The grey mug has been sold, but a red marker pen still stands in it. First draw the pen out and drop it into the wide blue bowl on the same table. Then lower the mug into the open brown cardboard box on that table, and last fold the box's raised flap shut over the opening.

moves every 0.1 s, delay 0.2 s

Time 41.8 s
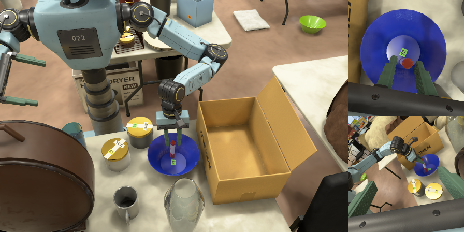C548 R410630395591539516499539408110e324667416 L501712405503597474401500489039e539671481

hold
hold
hold
hold
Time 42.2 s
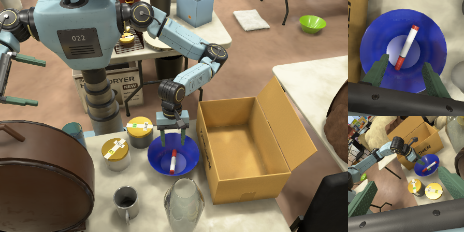C548 R410630395591539516499539408110e324667416 L501712405503597474401500489060e539671481

L499491498500500500504
L496481495500500500525
L489474487499502500500
L482472477498504500530
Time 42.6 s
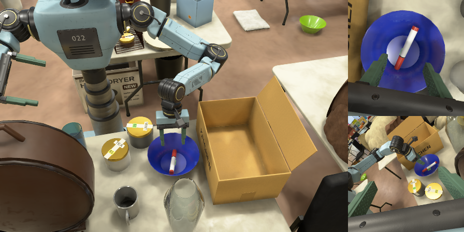C548 R410630395591539516499539408110e324667416 L501710404503597474401500489071e539671480

L476474470498505500500
L472478465498506500511
L470485462497506500500
L469492461496506500500
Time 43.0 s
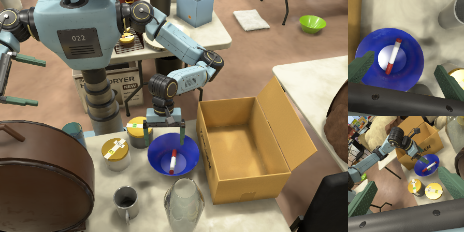C548 R410630395591539515499539408110e324667416 L492698394501596472400500495110e534670468

L468501461496506500500
L469508461497506500500
L470516463497506500500
L471521465496505500500
